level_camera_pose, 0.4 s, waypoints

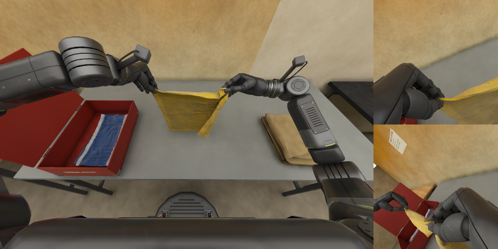R 145 285 372, -90 14 -41, -41 0 91, 0, tips 16 44 124, 22 55 127, 2 52 125, -13 47 122, -28 49 109. L -119 283 371, 31 94 17, 4 17 -99, 0, tips 15 -42 124, 21 -51 126, 4 -49 126, -13 -47 122, -28 -49 109. Base. Head 0 52. Camera 600, 0 80 60, 100 0 0
R536571343410514459459500591000t500500500i500500500m500500500r500500500l500500500 L470571343531594517504517401000t500500500i500500500m500500500r500500500l500500500 B500500500 E500500

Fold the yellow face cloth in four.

R539572329410514459459500591000t505538476i497472487m502490495l500501500 L471571328531593518505517402000t506460476i497524487m501512493
